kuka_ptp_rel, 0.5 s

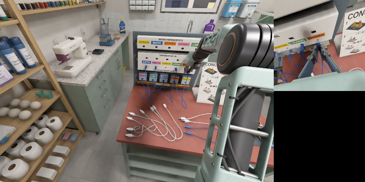R joints 7 31 -2 80 10 33 -14, 747 -78 237, 59 -1 -80, 0 -100 0, 13. Torso joints 370. Base. Camera 3 149 636, 76 13 -64, 17 -99 0

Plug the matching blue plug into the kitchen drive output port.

PTP_REL {A1 -0.24, A2 2.90, A3 -0.19, A4 -4.71, A5 -0.18, A6 2.22, A7 0.65}
GRIP(0.0)
